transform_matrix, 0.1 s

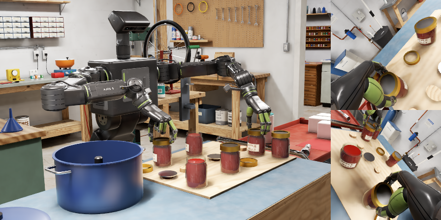R 405 -156 992, 1 0 -100, 92 40 1, 65, tips 14 6 124, 24 87 126, 6 87 125, -11 42 56, -22 42 51. L 601 195 992, -1 0 -100, -96 28 1, 65, tips 16 -7 124, 24 -88 125, 6 -87 125, -10 -43 56, -22 -42 51. Base. Camera 1518 -1282 1383, -69 71 -17, 72 69 -3
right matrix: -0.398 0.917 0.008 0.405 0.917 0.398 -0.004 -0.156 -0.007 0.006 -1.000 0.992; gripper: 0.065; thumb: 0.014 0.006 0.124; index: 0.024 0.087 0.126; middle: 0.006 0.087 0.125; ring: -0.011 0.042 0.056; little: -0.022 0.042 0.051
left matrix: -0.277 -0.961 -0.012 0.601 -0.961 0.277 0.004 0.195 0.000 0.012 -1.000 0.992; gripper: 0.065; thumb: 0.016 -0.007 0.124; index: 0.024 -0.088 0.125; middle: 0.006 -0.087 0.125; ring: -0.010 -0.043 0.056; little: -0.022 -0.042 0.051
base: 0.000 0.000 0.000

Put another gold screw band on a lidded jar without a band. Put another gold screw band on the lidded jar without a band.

right matrix: -0.088 0.996 0.005 0.406 0.996 0.088 -0.006 -0.155 -0.007 0.005 -1.000 0.991; gripper: 0.050; thumb: 0.016 0.016 0.125; index: 0.024 0.080 0.126; middle: 0.006 0.081 0.124; ring: -0.011 0.043 0.056
left matrix: -0.564 -0.826 -0.010 0.600 -0.826 0.564 -0.003 0.196 0.008 0.006 -1.000 0.991; gripper: 0.051; thumb: 0.015 -0.017 0.124; index: 0.023 -0.083 0.126; middle: 0.006 -0.083 0.125; ring: -0.011 -0.043 0.056; little: -0.021 -0.041 0.051
